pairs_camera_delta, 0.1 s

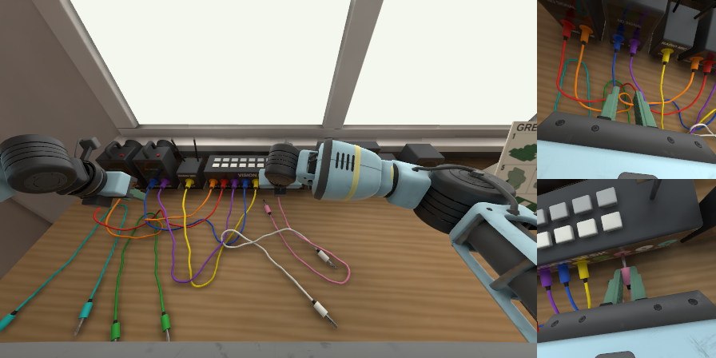R 32 32 591, 0 31 95, 100 0 -1, 13. L -359 46 482, 0 33 94, 100 0 0, 26. Base. Head 0 46. Camera 504, 0 -70 -72

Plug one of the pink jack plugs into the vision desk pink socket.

R: position x=+0 y=-2 z=+2 grip=-13 | L: position x=+0 y=+0 z=+0 | base forward=+0 left=+0 turn_left=+0.0
